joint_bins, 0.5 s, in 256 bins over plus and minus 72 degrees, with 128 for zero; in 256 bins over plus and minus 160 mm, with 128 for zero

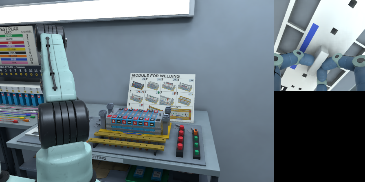R joints -41 43 90 -8 42 -131, 395 370 27, 0 -1 -100, -100 3 0, 10, tips 0 -18 132, 8 8 128, -5 8 129. Torso joints 272. Base. Camera -449 -319 526, 93 24 -28, 25 -97 -3

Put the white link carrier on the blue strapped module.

128 125 128 128 130 128 0 128 128 127 129 126 128 127 126 129 128 128 128 128
